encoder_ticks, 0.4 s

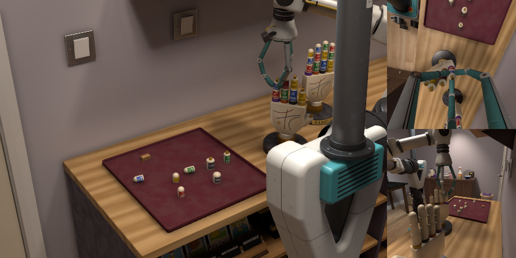R joints 115 66 -89 108 101 -104 61, 555 -382 217, 3 -1 -100, 95 -31 3, 13, tips 0 -11 197, 12 8 198, -12 8 198. Torso joints 264. Base. Camera -454 647 873, 71 -51 -49, -59 -81 -1
3357,2797,1035,3273,3199,866,2746,13,0,-11,197,12,8,198,-12,8,198,264,0,0,2048

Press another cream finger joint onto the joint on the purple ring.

3358,2796,1037,3269,3204,859,2745,0,0,4,192,-11,-7,188,10,-6,189,263,0,0,2048
